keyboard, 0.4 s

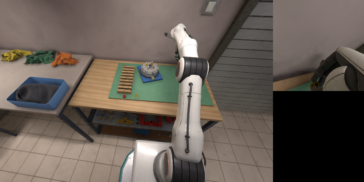R 374 572 834, 2 100 2, 80 -3 60, 7, tips 22 51 176, 34 80 178, 9 80 179, -14 60 80, -31 59 73. Base. Head 5 52. Camera 1466, 0 78 62, 100 0 0

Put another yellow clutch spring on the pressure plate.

> a56 r41 s23 q4 x7 thumb -1 2 -1 middle 0 -1 -1 ring 0 1 -1
